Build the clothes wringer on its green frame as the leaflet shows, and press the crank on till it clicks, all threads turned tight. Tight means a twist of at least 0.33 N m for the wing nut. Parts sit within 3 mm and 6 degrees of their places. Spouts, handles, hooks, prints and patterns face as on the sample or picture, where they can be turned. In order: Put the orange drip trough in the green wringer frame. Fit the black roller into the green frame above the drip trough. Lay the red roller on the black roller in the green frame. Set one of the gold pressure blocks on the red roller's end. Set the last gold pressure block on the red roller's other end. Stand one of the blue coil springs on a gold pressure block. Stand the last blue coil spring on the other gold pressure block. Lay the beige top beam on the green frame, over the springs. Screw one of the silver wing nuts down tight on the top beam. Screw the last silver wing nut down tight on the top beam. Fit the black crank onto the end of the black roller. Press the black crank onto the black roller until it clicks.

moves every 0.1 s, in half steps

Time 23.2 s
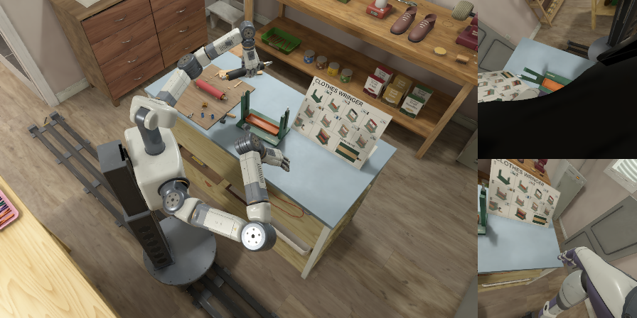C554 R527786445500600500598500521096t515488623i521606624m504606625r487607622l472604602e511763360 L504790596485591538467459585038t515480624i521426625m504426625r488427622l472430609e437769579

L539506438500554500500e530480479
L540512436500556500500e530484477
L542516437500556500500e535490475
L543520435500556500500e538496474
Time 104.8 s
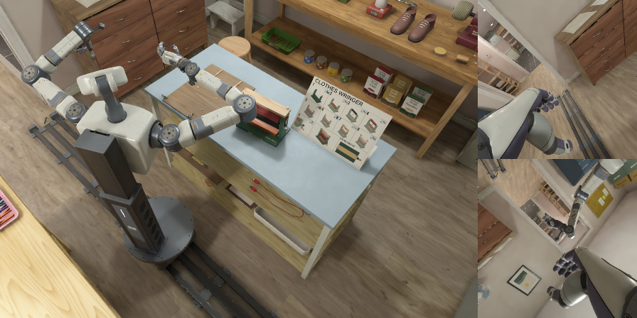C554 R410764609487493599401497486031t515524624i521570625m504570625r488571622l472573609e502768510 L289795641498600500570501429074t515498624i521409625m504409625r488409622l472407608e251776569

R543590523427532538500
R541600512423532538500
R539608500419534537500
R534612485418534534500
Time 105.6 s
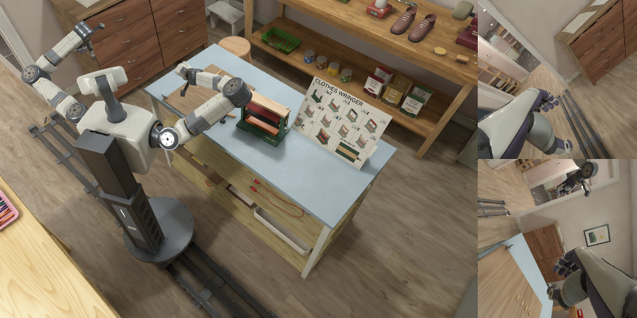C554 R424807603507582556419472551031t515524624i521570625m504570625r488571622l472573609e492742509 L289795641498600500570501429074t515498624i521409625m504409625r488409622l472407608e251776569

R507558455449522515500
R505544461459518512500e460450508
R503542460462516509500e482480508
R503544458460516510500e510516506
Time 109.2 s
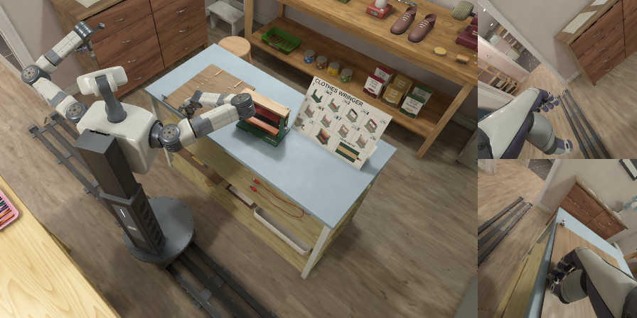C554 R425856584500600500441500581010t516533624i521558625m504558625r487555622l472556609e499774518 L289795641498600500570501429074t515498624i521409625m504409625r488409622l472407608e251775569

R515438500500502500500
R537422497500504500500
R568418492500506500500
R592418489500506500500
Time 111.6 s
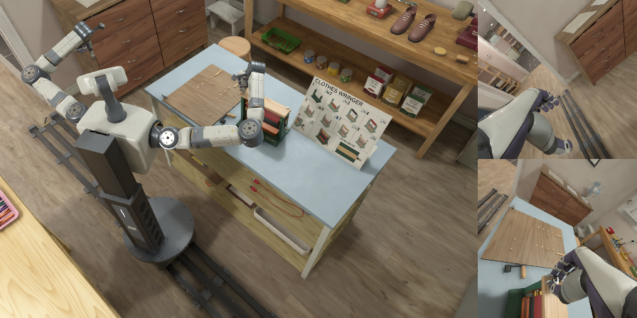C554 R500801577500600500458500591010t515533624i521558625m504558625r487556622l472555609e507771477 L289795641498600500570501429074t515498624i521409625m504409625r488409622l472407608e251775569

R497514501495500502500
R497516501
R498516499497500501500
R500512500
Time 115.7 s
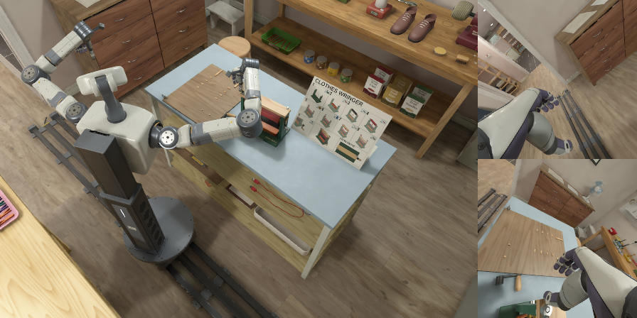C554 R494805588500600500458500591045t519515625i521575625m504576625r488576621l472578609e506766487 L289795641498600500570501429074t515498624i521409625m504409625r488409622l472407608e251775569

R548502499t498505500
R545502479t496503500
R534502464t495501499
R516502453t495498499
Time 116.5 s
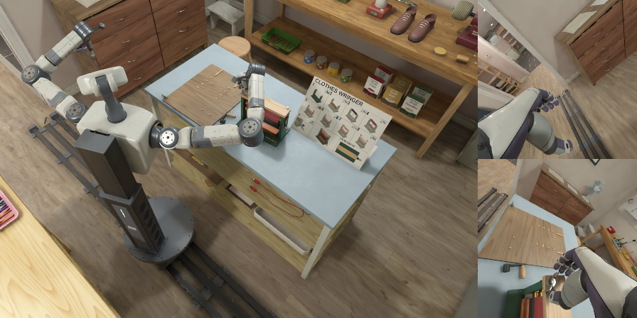C554 R499806578500600500458500591041t512520624i521575625m504576625r488576621l472578609e507772477 L289795641498600500570501429074t515498624i521409625m504409625r488409622l472407608e251775569

R451500509t503496500
R461500528t504498500e498478523
R473500541t505500500
R494500549t504502500
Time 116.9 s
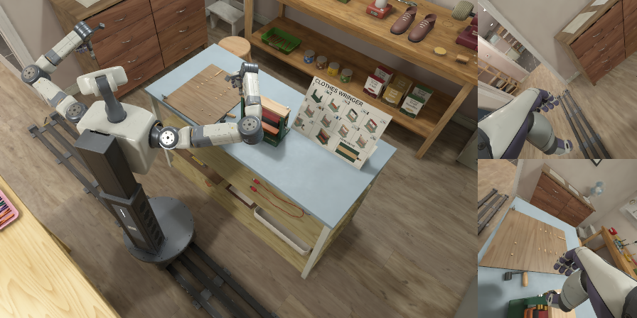C554 R492806582500600500458500591047t514513624i521575625m504576625r488576621l472578609e507769481 L289795641498600500570501429074t515498624i521409625m504409625r488409622l472407608e251775569

R512502547t503504500
R531500536t502506500
R543500521t500507500
R549500500t498507500
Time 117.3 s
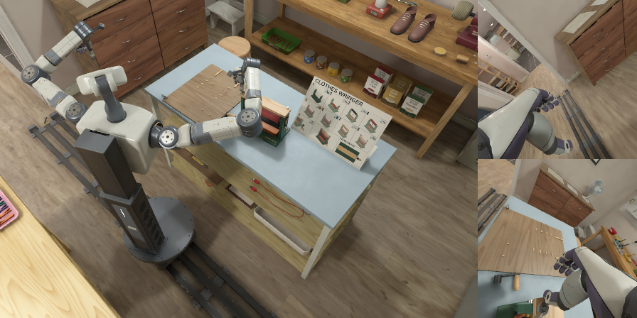C554 R496806589500600500458500591043t519517624i521575625m504576625r488576621l472578609e506767487 L289795641498600500570501429074t515498624i521409625m504409625r488409622l472407608e251775568

R546502481t496504500
R535502464t495501500
R520502454t496498500
R497502452t497496500
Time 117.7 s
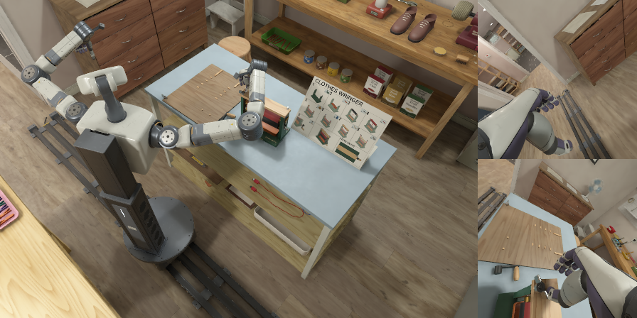C554 R503806584500600500459500591037t515524624i521575625m504576625r488576621l472578609e507769483 L289795641498600500570501429074t515498624i521409625m504409625r488409622l472407608e251775568

R478500457t498495500
R460500471t500495500
R453500488t501495500
R453500510e498488506
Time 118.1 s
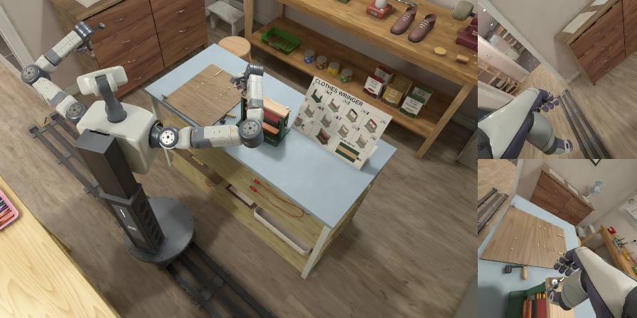C554 R498806578500600500458500591041t512520624i521575625m504576625r488576621l472578609e508772477 L289795641498600500570501429074t515498624i521409625m504409625r488409622l472407608e251775569

R460500525t503497501
R474500535t504500501
R487500538t505502501
R500500532t504505500
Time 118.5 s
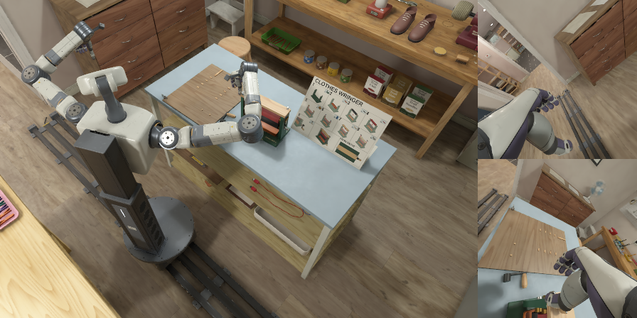C554 R492806583500600499458501591048t514513625i521575625m504576625r488576621l472578609e507769482 L289795641498600500570501429074t515498624i521409625m504409625r488409622l472407608e251776569

R506500524t503506500
R506500511t501507499
Rt500507499
R502500501t499506499
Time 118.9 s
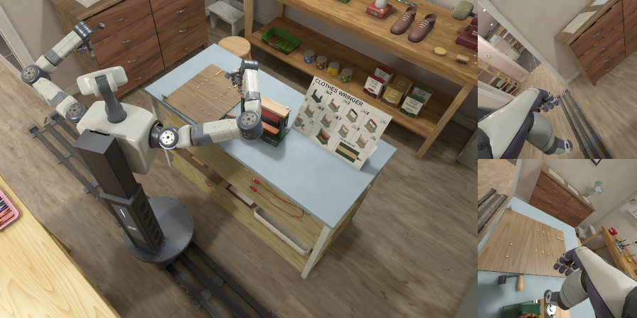C554 R492806586500600500458500591044t518517625i521575625m504576625r488576621l472578609e507768485 L289795641498600500570501429074t515498624i521409625m504409625r488409622l472407608e251776569

Rt498505499
Rt497504500
Rt497503500
Rt497502500
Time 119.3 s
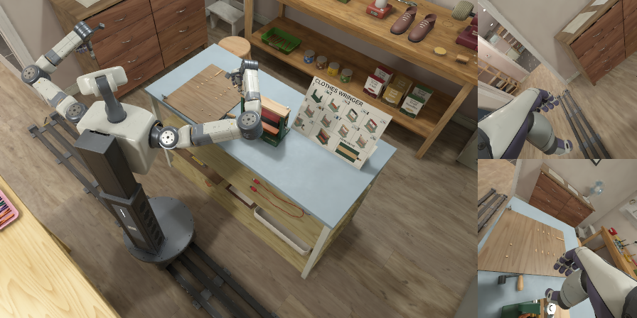C554 R492806586500600500458500591041t517520624i521575625m504576625r488576621l472578609e507768484 L289795641498600500570501429074t515498624i521409625m504409625r488409622l472407608e251776569

R501500503t497502499
R511500511
R522502521t497501500
R531502519
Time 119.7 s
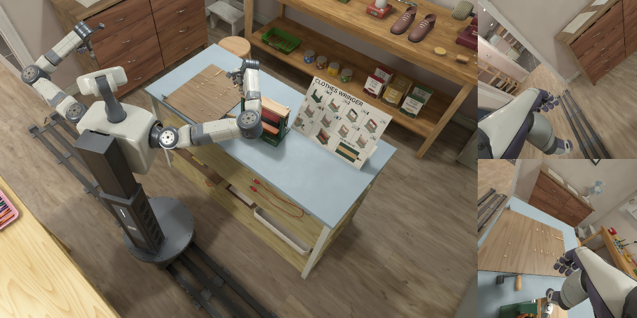C554 R494806588500600500459500591041t516520624i521575625m504576625r488576621l472578609e507767486 L289795641498600500570501429074t515498624i521409625m504409625r488409622l472407608e251776569

R534502507t497500500
R527502498
Rt497498500
Rt498497500
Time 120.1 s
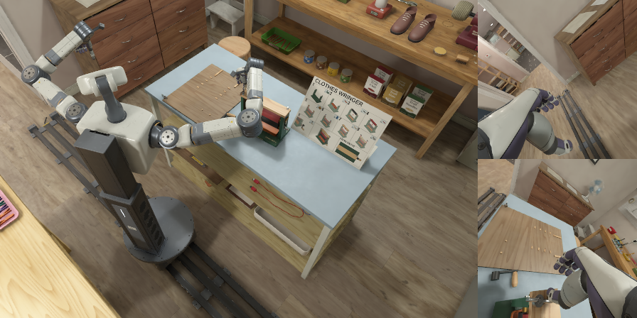C554 R499806589500600500459500591039t514522624i521575625m504576625r488576621l472578609e507767487 L289795641498600500570501429074t515498624i521409625m504409625r488409622l472407608e251776569

Rt498496500
hold
Rt499496500
R509500495t499496500
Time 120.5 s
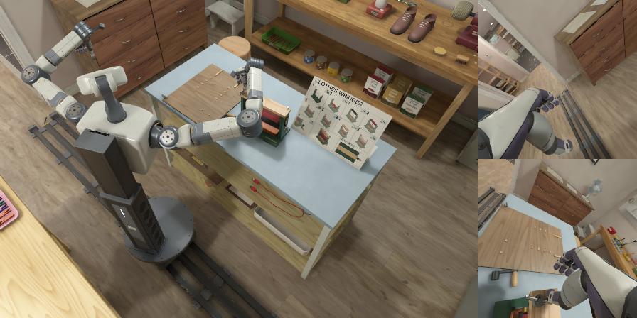C554 R499806589500600500459500591041t514520624i521575625m504576625r488576621l472578609e507767487 L289795641498600500570501429074t515498624i521409625m504409625r488409622l472407608e251776569

R520500486t500496500
R524500477
R517502468
R507500471t500497501
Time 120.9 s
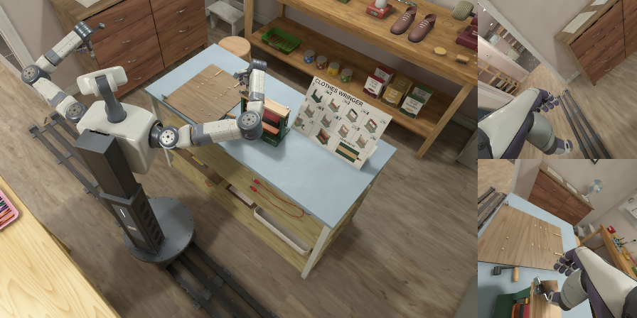C554 R502806585500600500459500591042t514518624i521575625m504576625r488576621l472578609e507769484 L289795641498600500570501429074t515498624i521409625m504409625r488409622l472407608e251776569

hold
Rt501498501
R498500499
Rt502499500
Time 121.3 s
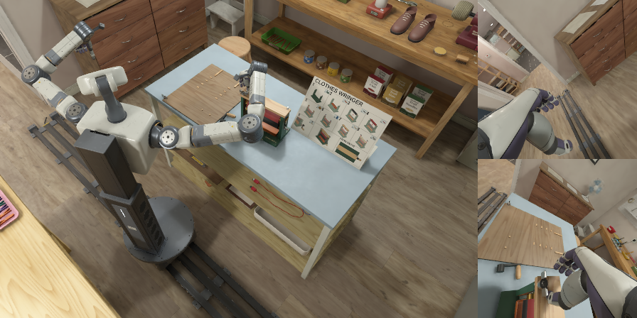C554 R503806583500600500458500591044t513517625i521575625m504576625r488576621l472578609e507770482 L289795641498600500570501429074t515498624i521409625m504409625r488409622l472407608e251776569

R500500496
R493500484t503500500
R487500473
R476500473e500504472
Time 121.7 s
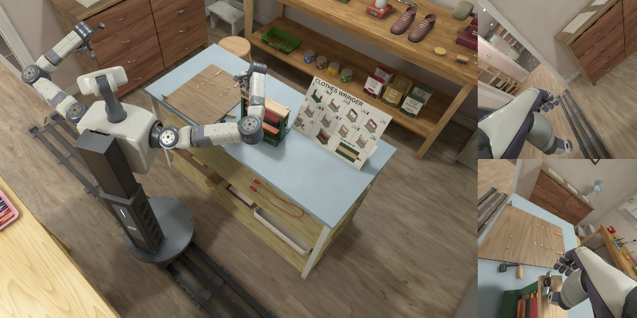C554 R502806581500600500458500591043t514517625i521575625m504576625r488576621l472578609e507771480 L289795641498600500570501429074t515498624i521409625m504409625r488409622l472407608e251776569

R473500481t502500500
R478498491
hold
Rt502500499
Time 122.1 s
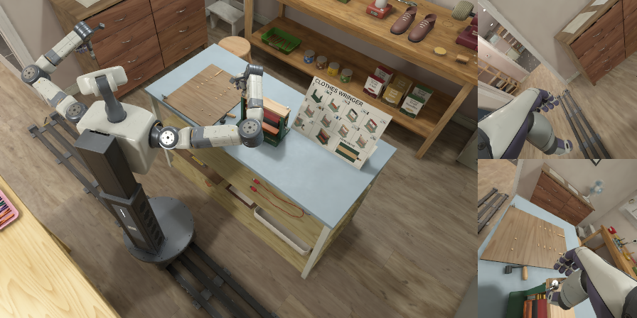C554 R498806578500600500458500591043t514517625i521575625m504576625r488576621l472578609e507771477 L289795641498600500570501429074t515498624i521409625m504409625r488409622l472407608e251775569

hold
Rt503501499
R491500501
R475500503t502501500
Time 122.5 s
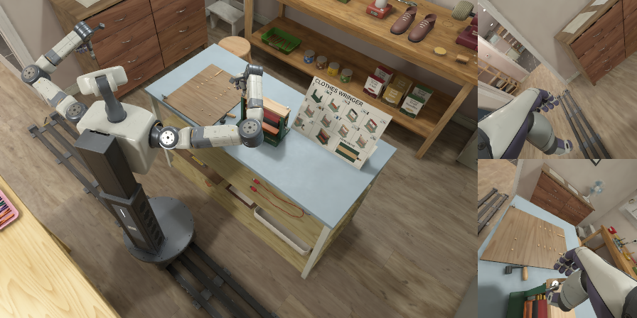C554 R497806578500600500458500591044t515517624i521575625m504576625r488576621l472578609e507771477 L289795641498600500570501429074t515498624i521409625m504409625r488409622l472407608e251775569

R468498511t502502501
R470498523
R482500525
hold
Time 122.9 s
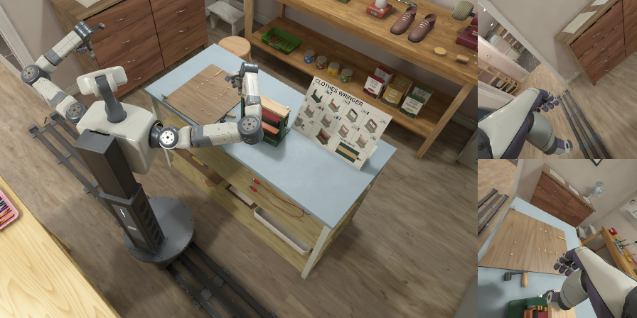C554 R492806581500600500458500591045t516516625i521575625m504576625r488576621l472578609e507770480 L289795641498600500570501429074t515498624i521409625m504409625r488409622l472407608e251775569

R498500506t501504500
hold
Rt500504499
R499500504t500504499
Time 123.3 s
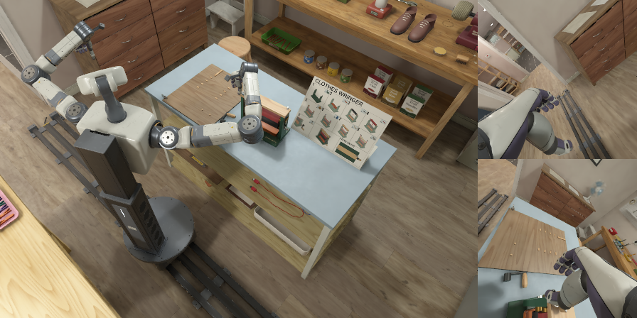C554 R492806582500600500458500591043t516517625i521575625m504576625r488576621l472578609e507769481 L289795641498600500570501429074t515498624i521409625m504409625r488409622l472407608e251775569

R498500516t500504499
R501500530t499504500
R510500536
R518500531t498507499
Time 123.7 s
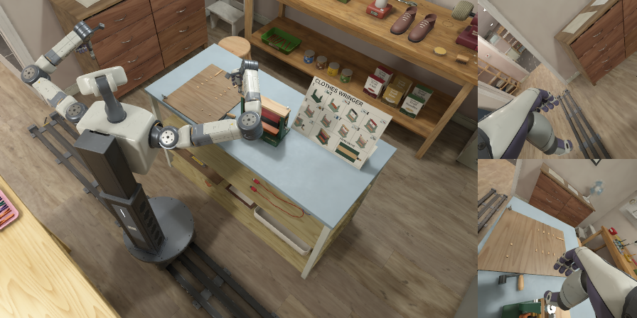C554 R493806586500600500458500591046t518515625i521575625m504576625r488576621l472578609e507768484 L289795641498600500570501429074t515498624i521409625m504409625r488409622l472407608e251775569

R516500519t497508499
hold
Rt492511499
Rt491511498
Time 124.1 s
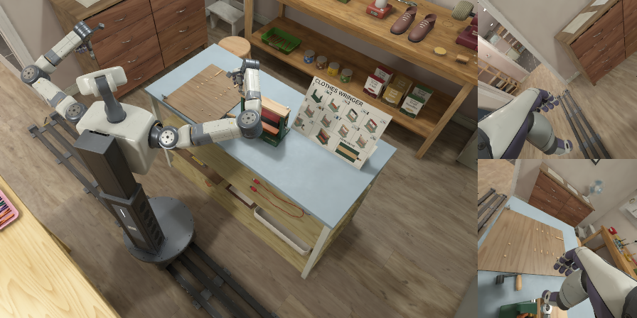C554 R494806587500600499459500591046t521514625i521575625m504576625r488576621l472578609e507768486 L289795640498600500570501429074t515498624i521409625m504409625r488409622l472407608e251775569

Rt489512498
Rt488512498
Rt488513498
Rt487513498
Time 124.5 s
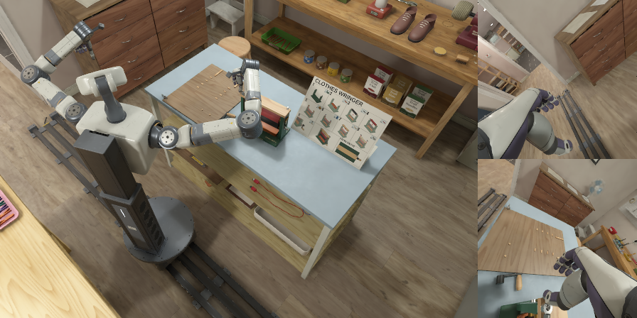C554 R494806587500600499459500591045t519516625i521575625m504576625r488576621l472578609e507768486 L289795640498600500570501429074t515498624i521409625m504409625r488409622l472407608e251775569

R506500507500514500500t487514497
R507500503499538502500t487514497
R508500497500560504500t487514497e500496468
R506498490500574504500t489514497
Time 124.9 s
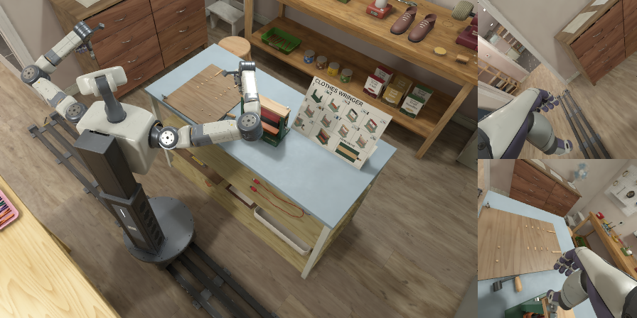C554 R494806586498600499480501598042t513519624i521575625m504576625r488576621l472578609e507768483 L289795640498600500570501429074t515498624i521409625m504409625r488409622l472407608e251775569

R506496485500580504500
R505496481500582504500t495508498
R509498482502584505500t498504499
R513498484502584505500t501499500
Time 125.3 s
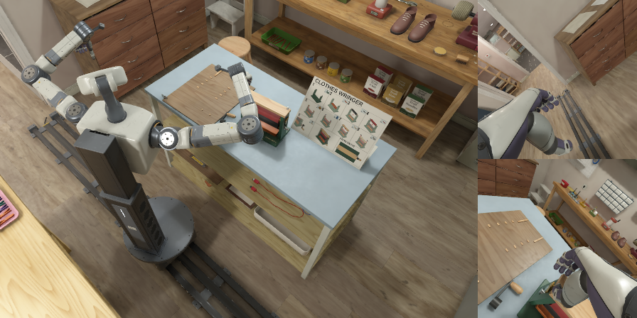C554 R495806583495600501533500594031t506529622i521575625m504576625r488576621l472578609e507768478 L289795641498600500570501429074t515498624i521409625m504409625r488409622l472407608e251775569

R516500487502584505500t507492502
R516500487503582503500t508494502m500499500l500499500
R511500487503574503500t506508502i500489501m500488500r500489500l500488500
R510500487504564501500t503510501
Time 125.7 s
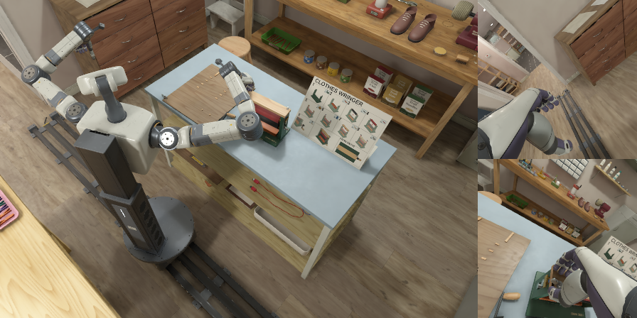C554 R498806580494600508580500560027t514528625i521570626m504569626r488571621l472571609e506765481 L289795641498600500570501429074t515498624i521409625m504409625r488409622l472407608e251775569

R506500491502542501500t501511500i500488500m500487500r500489500l501488500
R502500494502522501500t501505500i500492500m500494500r500490500
R502500501500516500500i500493500m500494500r500496500l500495500
R502500501500528500500t501504499i499497499m500498499r500493500l500494500
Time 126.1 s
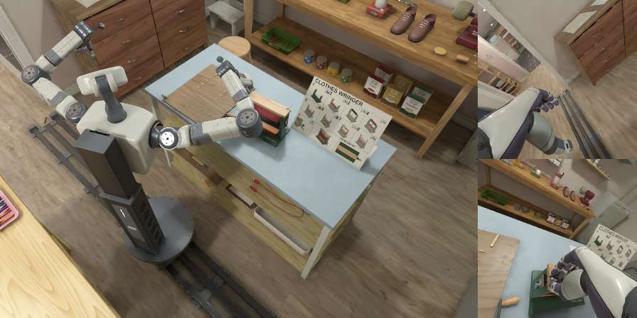C554 R499806580496599510590500544010t515535625i521559626m504561626r488560621l472562609e506764484 L289795641498600500570501429074t515498624i521409625m504409625r488409622l472407608e251775569

R503500503500544500500t501513495i499494497m500496498
R503502503499558502500
R506502502499564502500t503520491i500493497m500494497r500497499e482464557
R507502503498566499500t506528487i500491496m500492496r500493497
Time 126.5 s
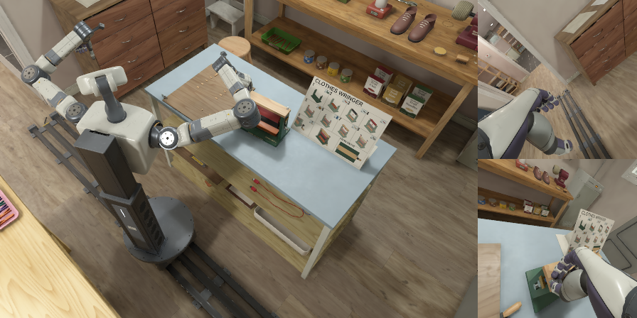C554 R500806580499599511600500508006t513536624i521552622m504561625r487561623l473558609e504759493 L289795641498600500570501429074t515498624i521409625m504409625r488409622l472407608e251775569

R508500501498566499500t507531485i500490496m500491496r501492497
R508500501500566500500t508534482i499492496m500490495r501491496
R509500499500560500500t509538479i499492496m500489495r501490496
R509500499500552500500t510538479
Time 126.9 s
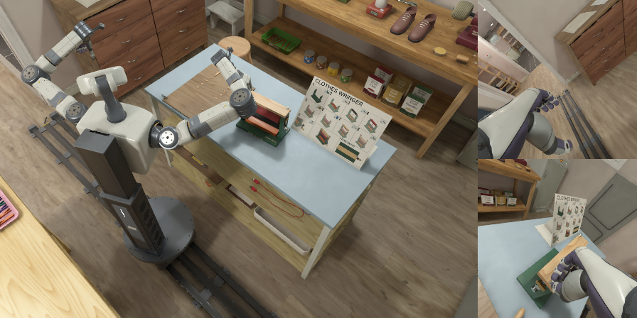C554 R501806580504599509595499469003t511536623i520548621m504561625r487563623l473558609e500755504 L289795641498600500570501429074t515498624i521409625m504409625r488409622l472407608e251776569

R507500498500536500500t512538479
Ri500495497m501490496r501488495
R505502498502508501500
Rt514538478i500496498
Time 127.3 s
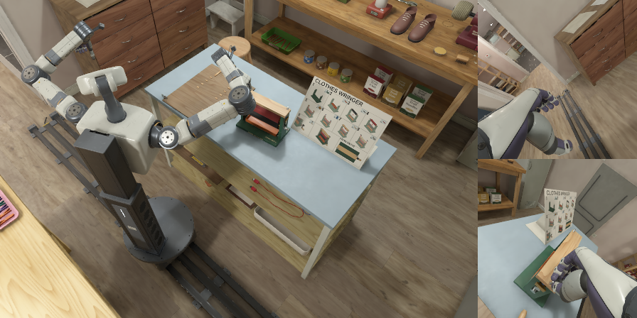C554 R501805580505599509591499458003t510536623i520548620m504561625r488564623l473558609e499754507 L289795641498600500570501429074t515498624i521409625m504409625r488409622l472407608e251775569

hold
R504502500499502502500t510528487i500497498m500493497r500491497
R505502498499494502500t503509497i500499499m500498499r500497499e501494492
R503500499501486503500t500499500i500501500m500501500r500501500l500501500
R503500499502482501500t500497500i500503500m500504500r500504500l500504500
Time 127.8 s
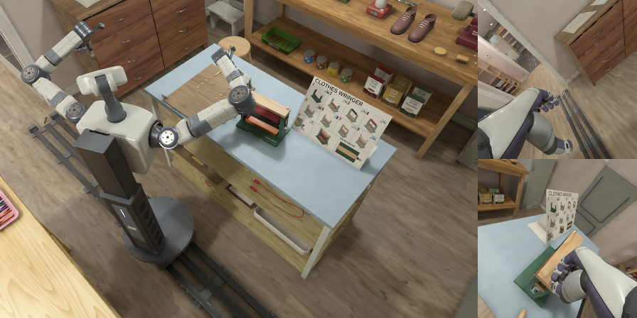C554 R501806580504600509593499462006t510534624i520548620m504561624r488564623l473558609e499753506 L289795641498600500570501429074t515498624i521409625m504409625r488409622l472407608e251775569

R501500498502482501500t500495500i500506501m500506500r500506500l500507500
Rt503492500i500513503m500508500r500504499l500508500
R498496499t504493501i500512504m500502501r500500499l500508500
R499484502t504497501i501510504
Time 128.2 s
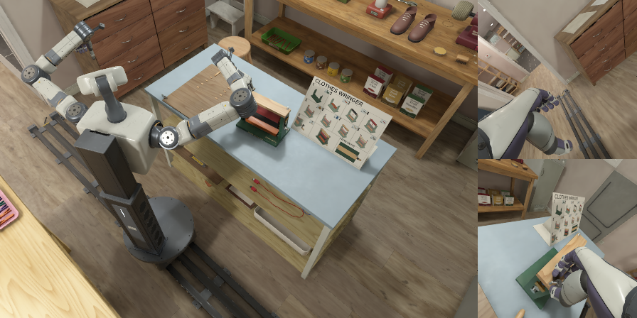C554 R501805580503599510595500470023t512527624i520560623m504568625r488569622l473567609e500754504 L289795641498600500570501429074t515498624i521409625m504409625r488409622l472407608e251775569

R495470502500498500500t502497500i501509502m500502500r500502500l500506500
R475458509498492499500t501498500l500504500
R448456518497484501500t501498500i500505500
R410468533497474501500e473468537
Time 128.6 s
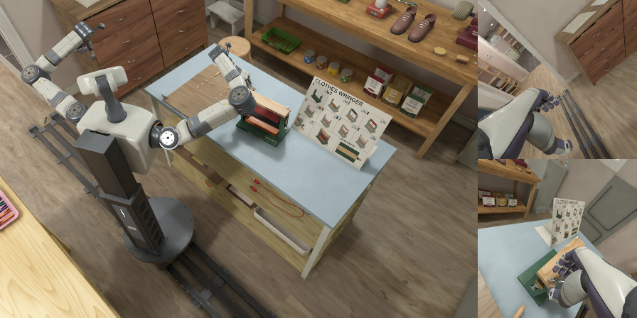C554 R497799581503600509597500474031t514524624i521569625m504570625r488571622l473572609e498751505 L289795641498600500570501429074t515498624i521409625m504409625r488409622l472407608e251775569

R384486543497468501500e466468549
R370506548498462499500e458472563
R370522548496462500500r500499500e459482568
R372534547496462500500e458490569
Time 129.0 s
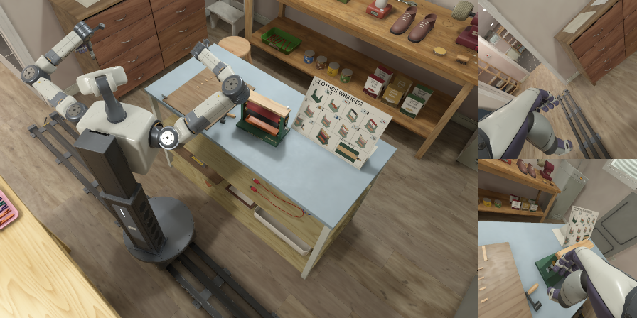C554 R473798590501600508600499497032t515523624i521570625m504570625r488571622l473573609e491746516 L289795641498600500570501429074t515498624i521409625m504409625r488409622l472407608e251775569

R375542546497462501500e455496572
R377550544498462499500e450502573
R377556544498462499500e447508574
R379560545498462499500e442514576
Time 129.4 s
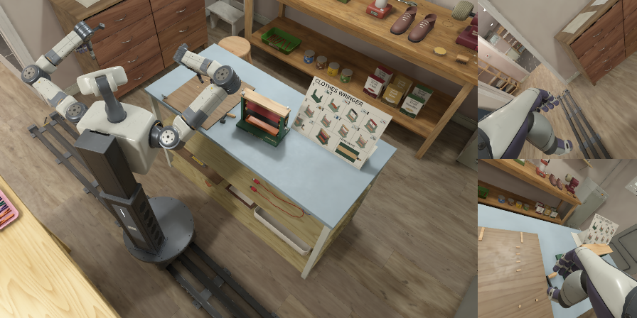C554 R452806597500600506598499520032t515523624i521570625m504570625r488570622l473573609e481746531 L289795641498600500570501429074t515498624i521409625m504409625r488409622l472407608e251775569

R382558544497462501500e439518573
R382560544497462501500e434522571
R380560543498462499500e427526570
R380560543498462499500e424530567
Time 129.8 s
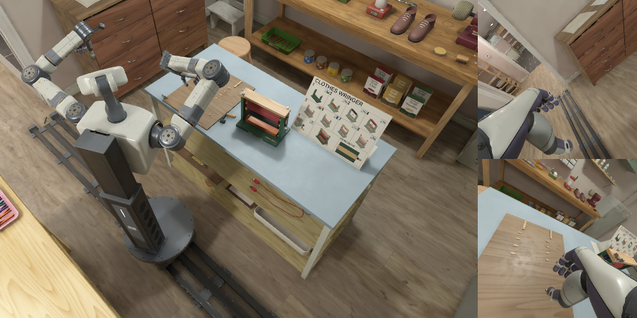C554 R426819607499600503589499546032t515523624i521570625m504570625r488570622l473573609e468750545 L289795641498600500570501429074t515498624i521409625m504409625r488409622l472407608e251776569

R380560543498462499500e422532562
R381560541498464499500
R383560542498464499500
R390560541498466499500
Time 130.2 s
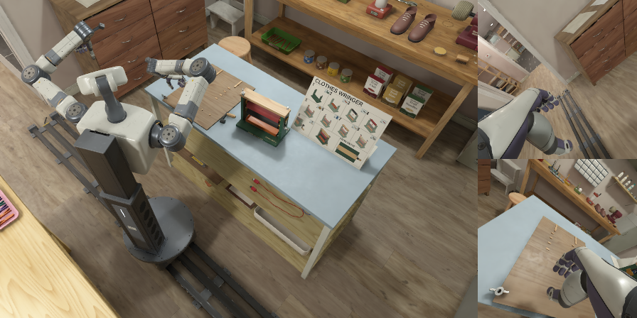C554 R403831615500600501574499567032t515523624i521570625m504570625r488570622l473573609e452757557 L289795641498600500570501429074t515498624i521409625m504409625r488409622l472407608e251775569

R400560536498468499500e425542537
R415558531498472499500e439548530
R437552525500480500500e461560523
R462546515500488500500e483568517
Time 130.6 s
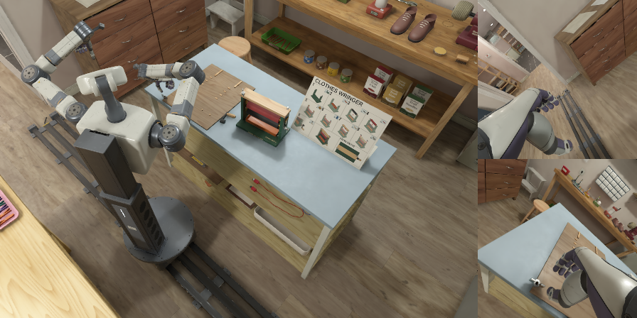C554 R387841621500600499562500579032t515523624i521570625m504570625r488570622l473573609e440767563 L289795641498600500570501429074t515498624i521409625m504409625r488409622l472407608e251775569

R482536508e496556509
R495522502502498501500e505538504
Re504516501
hold
